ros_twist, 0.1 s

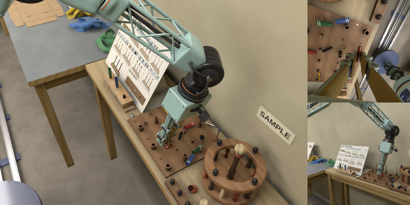R 779 -392 89, -26 17 -95, -96 -18 23, 13. Camera 453 -895 869, 35 61 -71, 87 -49 0

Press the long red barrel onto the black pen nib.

twist: {linear: {x: -0.010, y: 0.108, z: 0.038}, angular: {x: 0.42, y: 0.57, z: -1.19}}
gripper: {position: 0.000}
